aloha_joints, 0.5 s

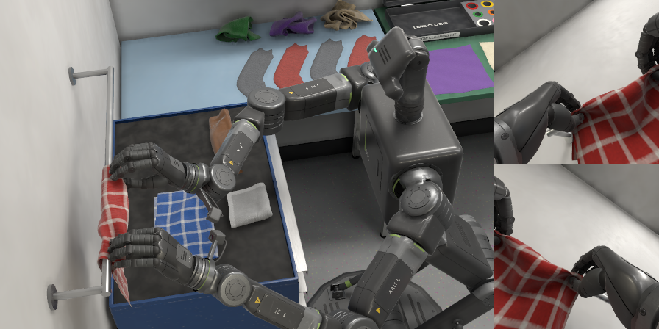R joints 100 -15 -85 49 -36 -58 107, 667 191 1363, 99 16 0, 0 0 100, 4, tips 16 39 123, 21 57 124, 4 58 124, -13 56 122, -27 58 109. L joints 63 43 -20 84 5 -5 46, 665 364 1363, 99 -15 1, 1 0 -100, 1, tips 15 -38 124, 21 -53 125, 4 -54 125, -13 -53 122, -28 -53 109. Torso joints 294. Base. Camera 465 1098 2286, -4 -70 -72, -99 13 -6
[1.094, 0.757, -0.355, 1.459, 0.094, -0.085, 0.810, 0.01, 0.015, -0.038, 0.124, 0.021, -0.053, 0.125, 0.004, -0.054, 0.125, -0.013, -0.053, 0.122, -0.028, -0.053, 0.109, 1.748, -0.262, -1.477, 0.849, -0.630, -1.013, 1.862, 0.04, 0.016, 0.039, 0.123, 0.021, 0.057, 0.124, 0.004, 0.058, 0.124, -0.013, 0.056, 0.122, -0.027, 0.058, 0.109, 0.294, 0.000, 0.000, 0.000]

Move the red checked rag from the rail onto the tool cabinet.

[1.083, 0.763, -0.349, 1.474, 0.098, -0.096, 0.813, 0.00, 0.016, -0.043, 0.122, 0.021, -0.050, 0.125, 0.004, -0.052, 0.125, -0.013, -0.051, 0.122, -0.027, -0.052, 0.109, 1.747, -0.251, -1.469, 0.884, -0.615, -1.019, 1.841, 0.02, 0.016, 0.040, 0.122, 0.021, 0.057, 0.124, 0.004, 0.058, 0.124, -0.013, 0.055, 0.122, -0.027, 0.057, 0.109, 0.294, 0.000, 0.000, 0.000]
